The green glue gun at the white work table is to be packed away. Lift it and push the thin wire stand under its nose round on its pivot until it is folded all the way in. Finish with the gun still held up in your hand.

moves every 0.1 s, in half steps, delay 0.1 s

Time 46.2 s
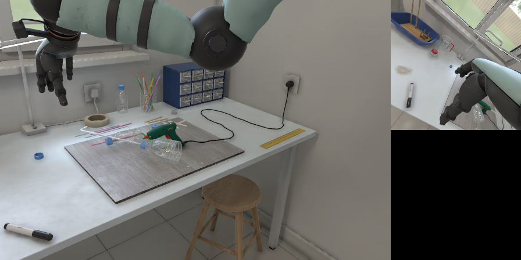C524 R422554415500600500436500577096t515488623i526605624m505606625r484606622l460602603e507516376

hold
R506502511497500504500t500503501i500497501m500496500r500496500l501497501
R517506530495502507500t500507501i499493501m500493500r501493500l501495503
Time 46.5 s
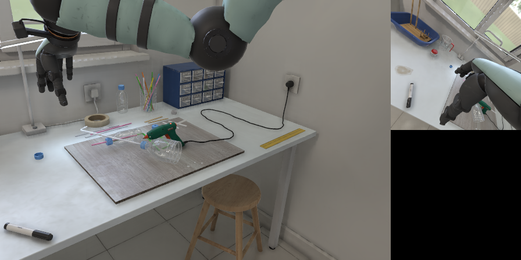C524 R422554415499600500436500577096t515488623i526605624m505606625r484606622l460602603e507516376

R531508549493504513500t500510501i499490501m500490500r501490500l501493503
R537510560490504518500t500511500i499490500m500489500r501490500l501494503
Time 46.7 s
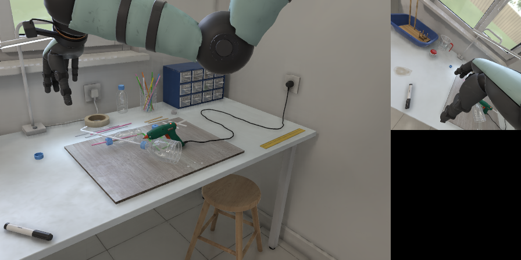C524 R424555419496600498437499578092t515493624i525600626m505601625r484601622l461598605e510518377

R541512563488504518500t500505500m500495500r500495500
R536508556491504517500t500512501i500495500m500497500r500495500l501495502
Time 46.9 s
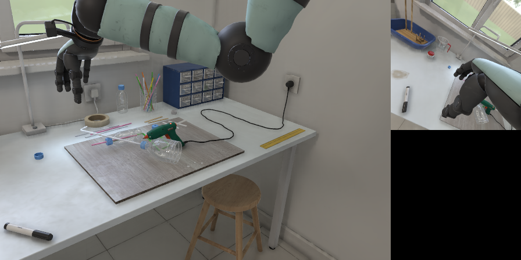C524 R428556426489599494438498579079t515500624i525593626m505594625r485594622l462594607e518522380

R530506547493504515500t500503500i500500499m500499500r500499500l500502499
R530508545491504515500t500502500i500498500m500496500r500496500l500501500
